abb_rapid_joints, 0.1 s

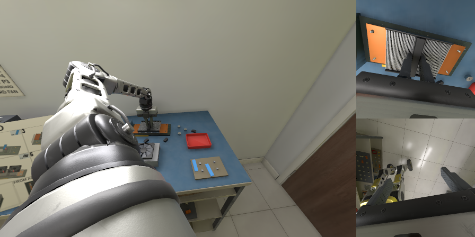R joints 51 88 -21 128 -72 114 -137, 280 -356 1143, 0 0 -100, 0 -100 0, 110. L joints 28 98 -65 71 -69 58 27, 254 664 898, 1 1 -100, 84 -54 0, 18. Torso joints 471. Base. Head 57 36. Camera 87 74 1361, 44 68 -58, 84 -54 0
T_ROB_R: MoveAbsJ [50.7,87.7,-20.8,127.6,-71.8,114.2,-137.0], vmax, fine, tool0;
T_ROB_R: g_MoveTo 110.0;
T_ROB_L: MoveAbsJ [27.9,97.9,-64.5,71.5,-69.4,58.2,26.9], vmax, fine, tool0;
T_ROB_L: g_MoveTo 18.0;
Set_torso [471.4];
Set_base [0.0,0.0,0.0];
Set_head [57.3,35.5];

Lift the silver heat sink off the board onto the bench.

T_ROB_R: MoveAbsJ [50.5,88.2,-20.8,127.6,-71.7,113.8,-137.4], vmax, fine, tool0;
T_ROB_L: MoveAbsJ [28.2,99.2,-64.0,72.6,-69.4,59.0,27.4], vmax, fine, tool0;
T_ROB_L: g_MoveTo 0.5;
Set_base [-0.1,0.0,0.0];
Set_head [57.1,35.5];
